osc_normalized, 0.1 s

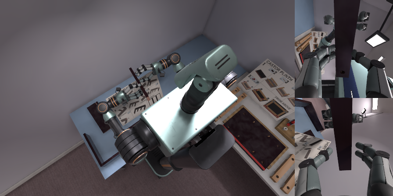R 401 -25 419, 15 98 -16, 22 12 97, 57, tips 0 -37 145, 12 37 146, -12 37 146. L 337 20 428, -16 -97 15, 21 12 97, 35, tips 0 26 144, 12 -26 146, -12 -26 146. Base. Camera -10 238 1195, 32 -25 -91, -60 -80 1

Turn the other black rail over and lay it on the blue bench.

[-0.001, 0.026, -0.003, 0.000, 0.000, 0.000, 0.08, 0.000, 0.000, 0.000, 0.000, 0.000, 0.000, 0.000, 0.000, 0.000, 0.000, 0.000, 0.000, 0.000, 0.000, 0.000, 0.68, 0.000, 0.000, 0.000, 0.000, 0.000, 0.000, 0.000, 0.000, 0.000, 0.000, 0.000, 0.000]
